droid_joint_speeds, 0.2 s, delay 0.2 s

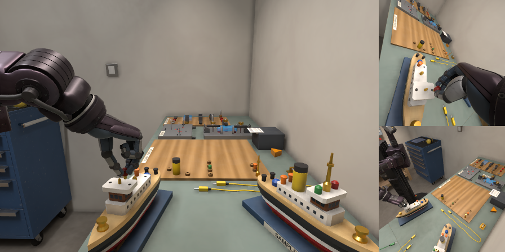R joints 80 135 -85 87 123 -57 -46, 135 -628 173, 5 -4 -100, 98 -17 5, 4, tips 12 30 104, 20 49 106, 5 44 105, -8 35 50, -18 34 45. Torso joints 652. Base. Camera -98 -955 357, 77 58 -26, 60 -80 -1

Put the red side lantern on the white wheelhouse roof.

[0.00, 0.00, 0.00, 0.00, 0.00, 0.00, 0.00, 1.00, 0.000, 0.000, 0.000, 0.000, 0.000, 0.000, 0.000, 0.000, 0.000, 0.000, 0.000, 0.000, 0.000, 0.000, 0.000, 0.000, 0.000, 0.000, 0.00]
